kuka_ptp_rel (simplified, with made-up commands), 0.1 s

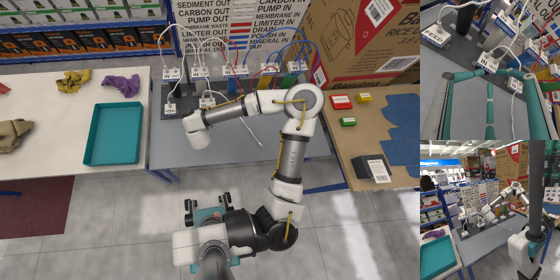R joints 129 22 -116 118 -119 82 12, 616 -63 941, 74 -19 -65, -11 -98 16, 32, tips 0 -22 200, 19 12 199, -20 12 199. Torso joints 245. Base. Camera 152 -12 1742, 35 -6 -93, -16 -99 0

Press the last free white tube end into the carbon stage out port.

PTP_REL {A1 0.90, A2 4.20, A3 -0.45, A4 1.12, A5 3.19, A6 -1.36, A7 -6.19}
GRIP(32.1)
